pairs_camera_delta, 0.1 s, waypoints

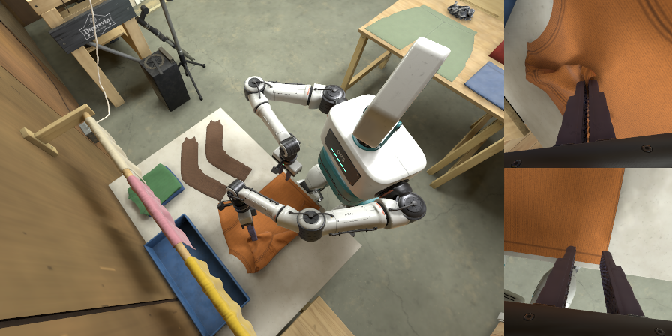R 150 31 1188, 4 42 91, -67 -66 33, 33. L 9 294 1100, 26 82 51, -12 -49 86, 4. Base. Camera 1152, -4 -42 -91

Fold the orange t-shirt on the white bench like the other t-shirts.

R: position x=+20 y=+24 z=-12 rotation rx=-0.2 ry=-1.5 rz=-3.3 | L: position x=+0 y=+0 z=+0 rotation rx=+0.0 ry=-0.4 rz=-0.2 grip=-4 | base forward=+0 left=+0 turn_left=+0.0
